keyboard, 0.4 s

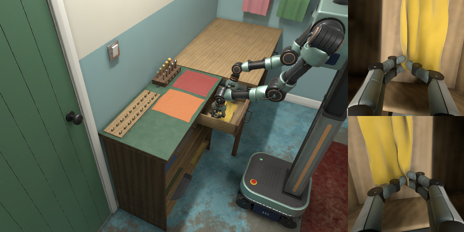R 383 1106 1460, -19 97 -13, -88 -10 46, 1, tips 0 -9 144, 12 9 146, -12 9 146. L 287 1105 1270, 3 95 31, 90 10 -42, 0, tips 0 8 144, 12 -8 146, -12 -9 146. Base. Camera 1828, 0 66 75, 100 -1 0

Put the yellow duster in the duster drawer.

R> a13 f12 w6 i5 l2 x1 L> a13 f12 w7 k4 j3
